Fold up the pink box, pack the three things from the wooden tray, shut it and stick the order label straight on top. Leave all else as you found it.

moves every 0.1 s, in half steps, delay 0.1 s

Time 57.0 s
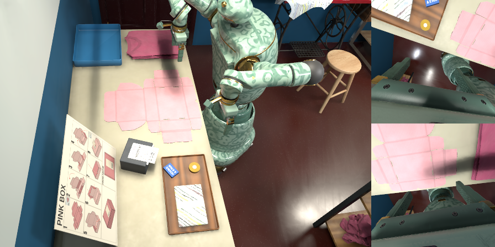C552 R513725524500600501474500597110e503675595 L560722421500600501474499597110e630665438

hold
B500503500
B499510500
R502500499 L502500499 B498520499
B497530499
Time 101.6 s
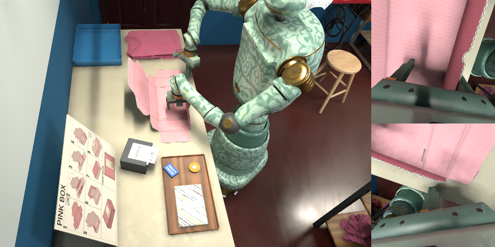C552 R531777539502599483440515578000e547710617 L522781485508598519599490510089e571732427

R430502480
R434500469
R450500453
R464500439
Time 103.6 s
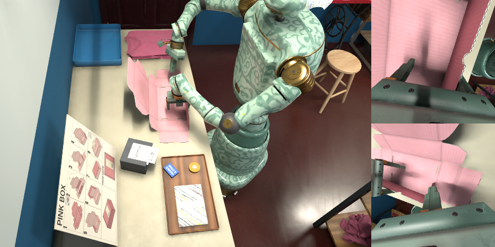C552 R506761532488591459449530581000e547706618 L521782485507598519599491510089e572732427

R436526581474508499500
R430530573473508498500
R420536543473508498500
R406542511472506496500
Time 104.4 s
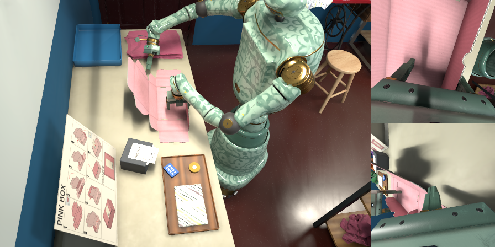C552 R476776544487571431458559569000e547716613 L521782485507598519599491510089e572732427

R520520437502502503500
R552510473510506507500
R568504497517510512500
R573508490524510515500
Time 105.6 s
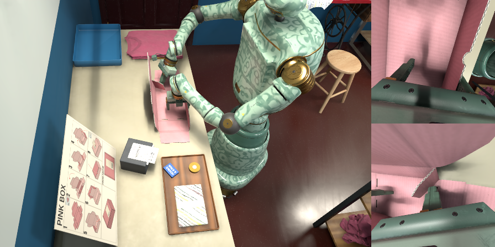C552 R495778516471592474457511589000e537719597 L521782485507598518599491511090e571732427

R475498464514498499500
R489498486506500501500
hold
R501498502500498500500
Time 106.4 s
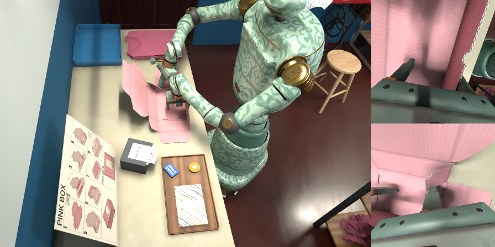C552 R497771513475595481447503585000e533716592 L521782485507598518599491511090e572732427

R532454513514468492500
R530456513515468494500
R530456513515470494500
R527458512514472492500
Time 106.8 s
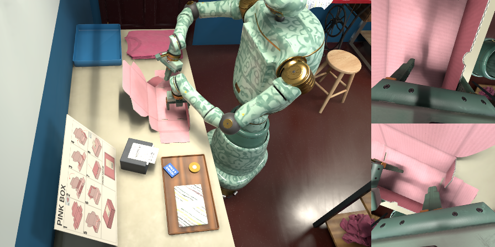C552 R505761516484598486427498569000e531708594 L521782485507598518599491511090e572732427

R516474508508482494500
R505490504503492498500
R498500501502498499500
hold
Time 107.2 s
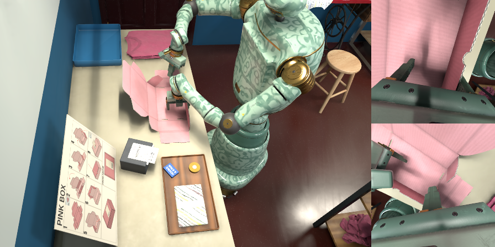C552 R507757517487598488422497562000e530705594 L521782485507598518599491511090e572732427

R497502500502498499540
R488502501503486498540
R479504506505472496540
R473504508508464497536
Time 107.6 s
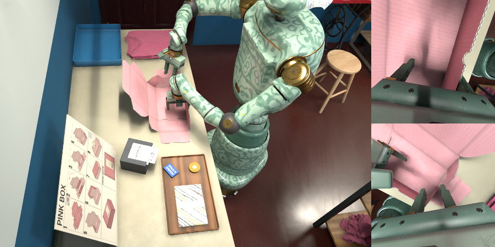C552 R506757517489599489418497557046e529705594 L521782485507598518599491511090e572732427

R475506506508464497500
R472504506508464497500
R475504506508464497500
R473504508508464497500
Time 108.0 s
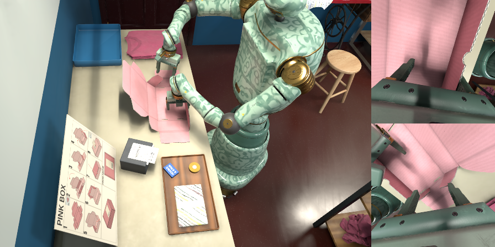C552 R501758519494600493405497530073e528705591 L521782485507598518599491511090e572732427

R473504508508464497500
R473504508508464497500
R475504506508464497500
R473504508508464497500
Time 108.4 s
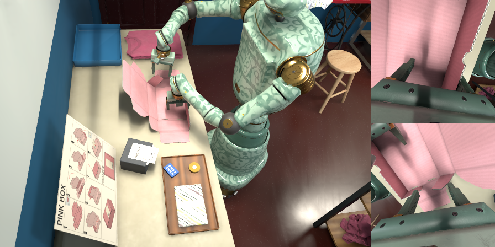C552 R496759521498600497400498504073e527705588 L521782485507598518599491511090e572732427

R475508506508466497500
R486526505505478496500
R502544503
R508542501
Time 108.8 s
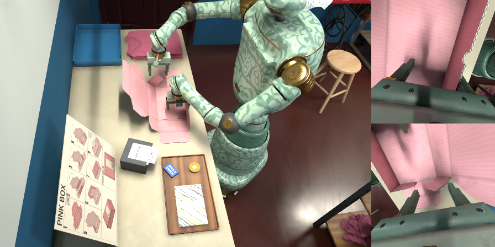C552 R493764522501600500401501487073e527707585 L521782485507598518599491511090e571732427

R507526502
R511512502
R520506503
R526506505
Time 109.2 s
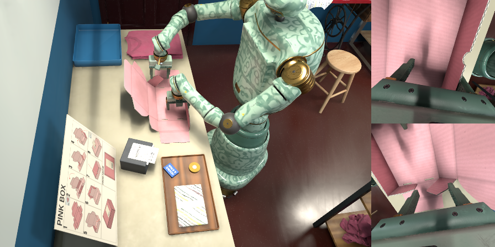C552 R496766522500600500401500488073e528709587 L521782485507598518599491511090e571732427

R529508506
R528510504
R528512504500500497500
R526514505
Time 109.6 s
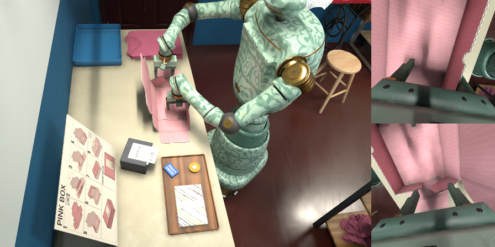C552 R501766523499600500401499488073e529709589 L521782485507598518599491511090e571732427

R525516504
R524518505
R522518503
R512514503
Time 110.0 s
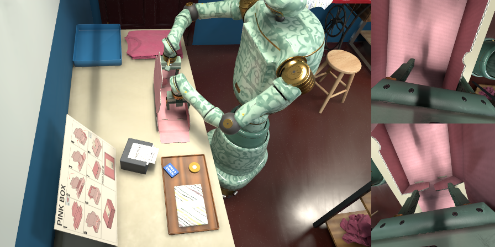C552 R507768523499600500401499487073e530710592 L521782485507598518599491511090e571732427

hold
R504510502
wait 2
R501516502
R501520502
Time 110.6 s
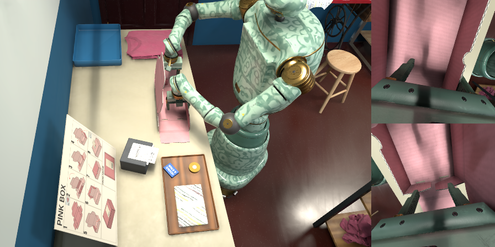C552 R507768523499600500401499487072e531710592 L521782485507598518599491511090e571732427

R502522503
R502524503
hold
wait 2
L505482494
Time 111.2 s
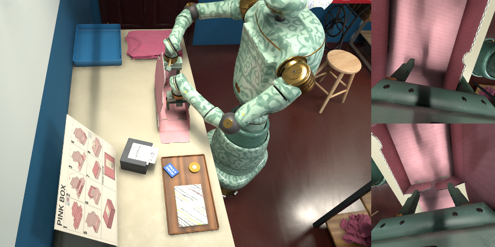C552 R507769523499600500401499487071e531711592 L521782485507598518599491511090e571732427

L505444486502504489500
R502524503 L498414481
L496412481500500493500
L496444488
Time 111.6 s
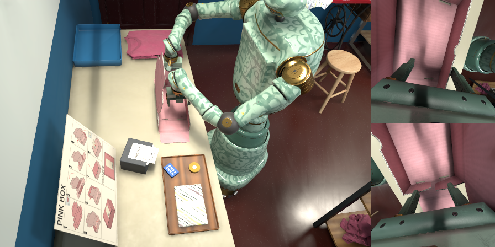C552 R507769523499600500401499487071e531711592 L521770482510598519599488510090e569727423

L498478497
L500498500
hold
L500502497500498500460
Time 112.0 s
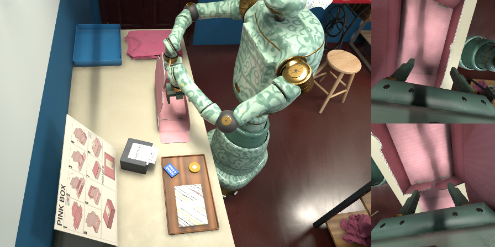C552 R507769523499600500401499487071e531711592 L521764481512598519599486510090e566722421

L509500488499486498460
L519498476499472498460
L526496468499464498460
L526496468498464497464
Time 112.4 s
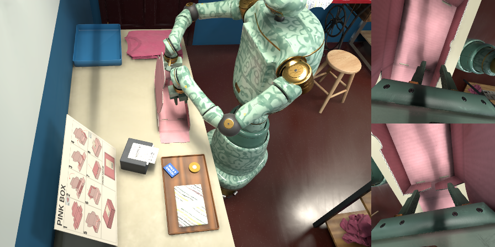C552 R507769523499600500401499487071e531711592 L525764477509598519595486527009e569722415

L524496469498464497500
L524496469498462497500e526500461
L528496467498462497500e528500461
L526496468498464497500
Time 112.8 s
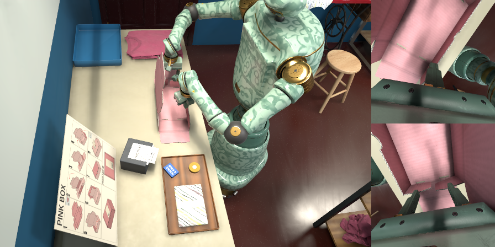C552 R507769523499600500401499487071e531711592 L530763470505598519585486551000e575722406

L526500468498464497500
L524504469499462496500
L523510470499464496500
L524518472499464496500
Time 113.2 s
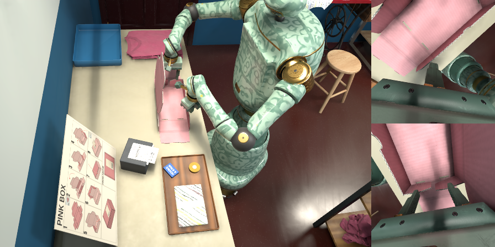C552 R507769523499600500401499487071e531711592 L536763464501598519568485572000e581721398

L524526472499464496500
L521534474500464497500
L513554480500466497500
L501566484500470497500e534536505
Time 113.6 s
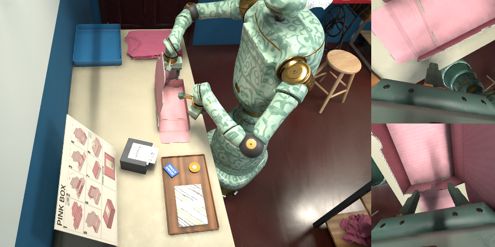C552 R507769523499600500401499487071e531711592 L540771458498598518547485587000e589723394

L472548486500482497500
L443518490499494498500
L426502501
L428500514
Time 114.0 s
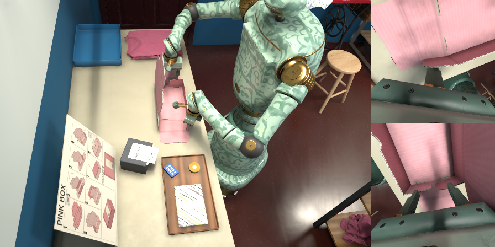C552 R507769523499600500401499487071e531711592 L532777457499598518539484591000e586726399

L438500534
L451500552
L472500563
L490498567
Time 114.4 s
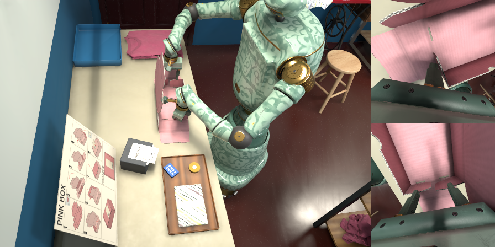C552 R507769523499600500401499487071e531710592 L522777466499598517539485591000e577726408

L512500569
L526500561
L522502536
L508502514
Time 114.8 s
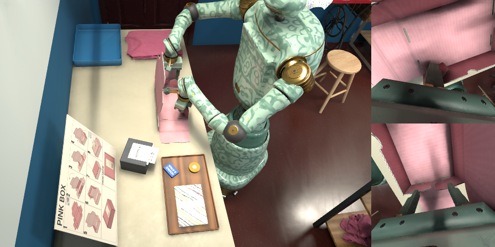C552 R507769523499600500401499487071e531711592 L526777477498599517540485591000e574727414

hold
L496496498503500500500e504506499
L478466481505496504500
L461436464509492508500
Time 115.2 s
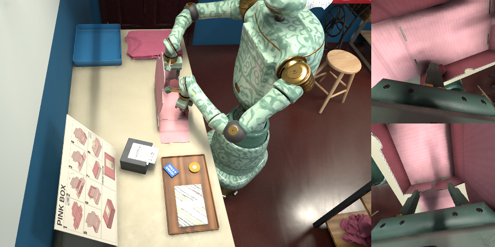C552 R507769523499600500401499487071e531710592 L525776477498598518540484590000e574728414

L455430454515488516500
L459446446521488522500
L457474430523492520500
L450496413523498518500
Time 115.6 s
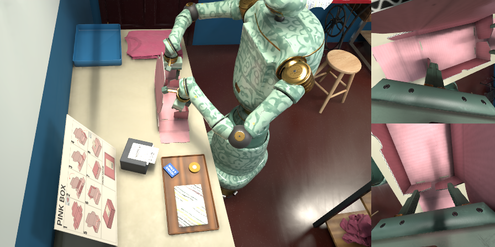C552 R507769523499600500401499487071e531711592 L515763465482593531535477591000e580725403

L445512406519504516500
L439516406515508516500
L433516418506516515500
L431516432501524514500
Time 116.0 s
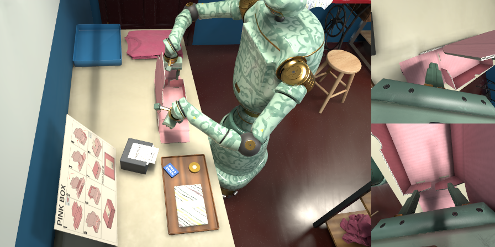C552 R507769523499600500401499487071e531711592 L506765448475587542541470586000e585726398

L451510462500518510500
L480504487
L494500499498502501500
hold
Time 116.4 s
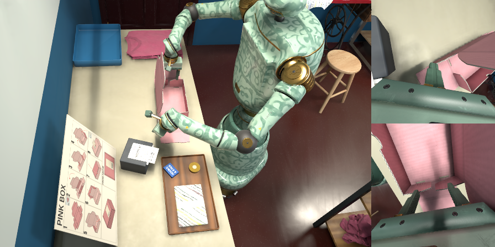C552 R507769523499600500401499487071e531711592 L498766441475586545551472581000e582725400

hold
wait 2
L498504501
hold
hold
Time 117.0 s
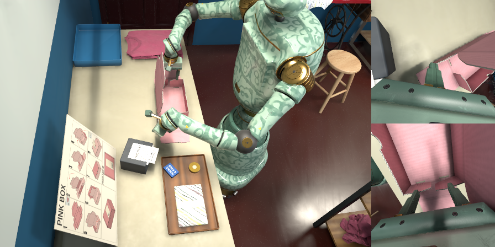C552 R507769523499600500401499487071e531711592 L498766441475586545552473581000e582725401

hold
L479508496499514506500
L464514492498528511500
L466518501498536514500
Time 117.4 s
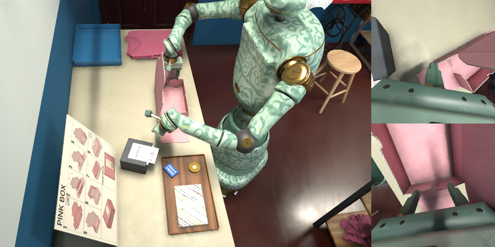C552 R507769523499600500401499487071e531711592 L497767441475586545555474579000e581725402

L478520514499536516500
L488522527502534516500
L492524533504534515500
L495524534504536512500
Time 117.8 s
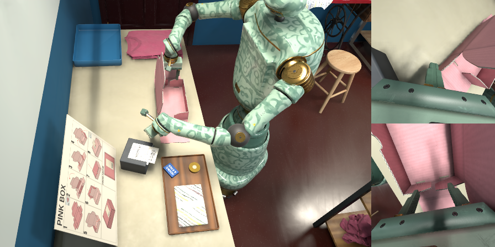C552 R507769523499600500401499487071e531711592 L492771444479582553578481560000e575725409

L497522532504532512500
L501516522504506509500
L507512510505478506500
L511508504506464505500
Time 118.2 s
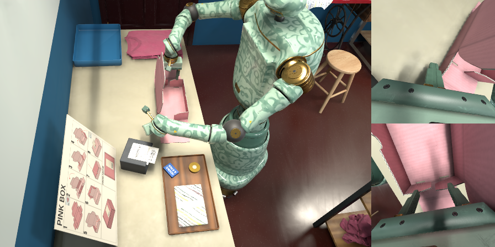C552 R507769523499600500401499487071e531711592 L492775450482579559587485547000e574726413

L511506504506462505500
L511506504508462504500
L512506503508462504500
L514506505507462502500e550530493
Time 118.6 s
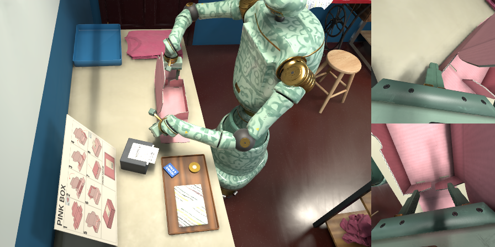C552 R507769523499600500401499487071e531711592 L495776450462575554570485570000e588735407

L516508508506464498500e543528500
L520510513504466492500
L523510518502466486500
L527510522500466480500
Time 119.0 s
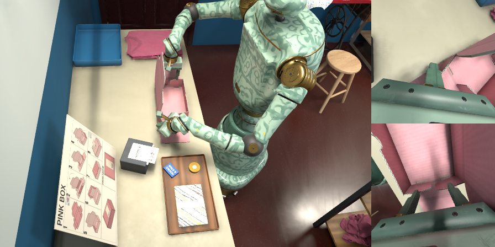C552 R507769523499600500401499487071e531711592 L499777451451575544549482585000e595739406

L526510525499468478500
L524508532499470478500
L519506538499470478500
L512502546499468478500
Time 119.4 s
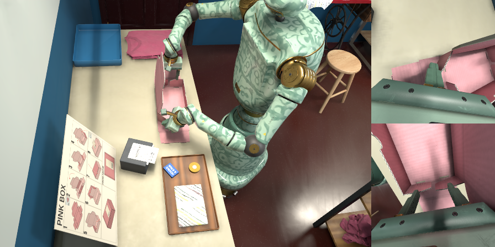C552 R507769523499600500401499488071e531710592 L505777456454583532525478594000e595741409

L508500551497466480500
L498498557498466484500
L484498559497466492500
L466498558496472501500
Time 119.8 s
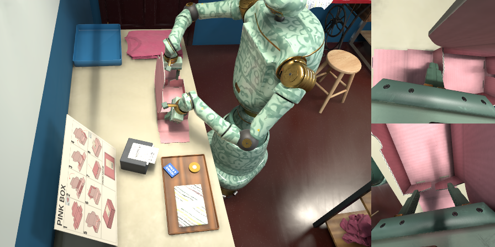C552 R507769523499600500401499488071e531710592 L506777467458588520499478598000e589744420

L454500549492480506500
L467500530
hold
hold
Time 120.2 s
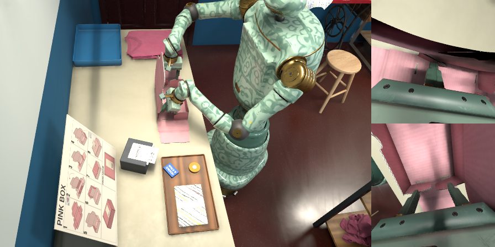C552 R507769523499600500401499488071e531710592 L500777475454588510488482598000e584743429

L502498499
L520480493500502493500
L539460486498502484500
L546452481498502477500
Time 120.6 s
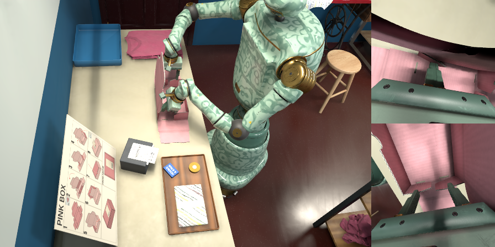C552 R507769523499600500401499488071e531710592 L503774474456589511488483598000e584743428

L542454476495504474500e482484489
L540454473494504472500
L536460471494504472500
L521474482
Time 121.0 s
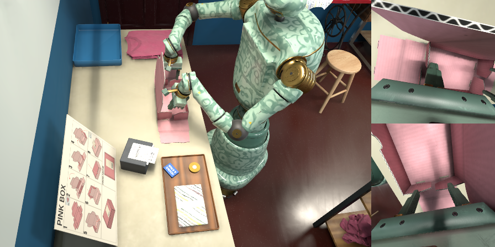C552 R507769523499600500401499488071e531711592 L512764469473596509488488599000e580740425

L507490492498502491500
hold
L497502500
hold
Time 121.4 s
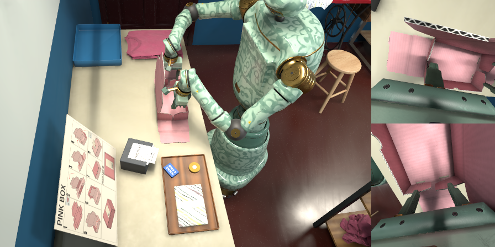C552 R507769523499600500401499488071e531711592 L514761467478597508489489599000e579738425

L489488506500498507500
L473460518501496522500
L459438528500496533500
L452428533500496537500
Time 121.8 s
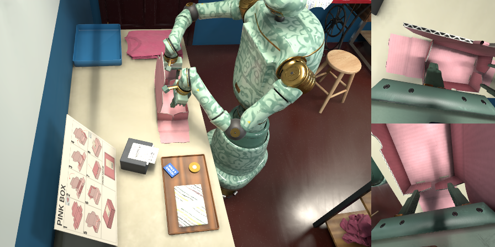C552 R507769523499600500401499488071e531711592 L512758469472596508488488599000e578738425

L449438526500496533500
L444462509
L442486496
L440498493501500502500
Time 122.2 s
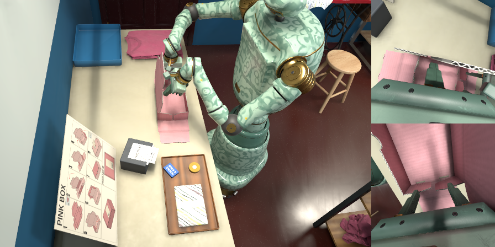C552 R507769523499600500401499488071e531711592 L502746474453588507488486598000e574735429

L441506492
L442512493
L462510496
L507504502
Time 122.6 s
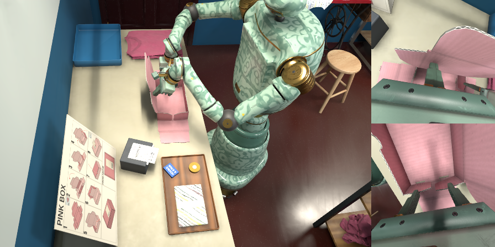C552 R507768523499600500401499488072e531711592 L489747472452588507488486598000e568730431

L545496506
L562492506
L551494504
L525498504
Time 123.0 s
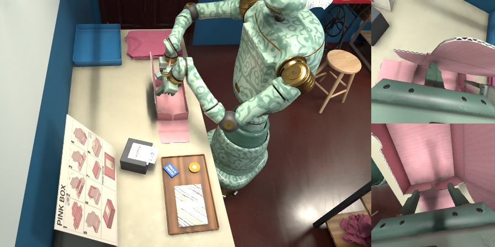C552 R507769523499600500401499488071e531711592 L498745473451587507489485598000e573734429

L506502501
hold
hold
hold
L510512483496512491500
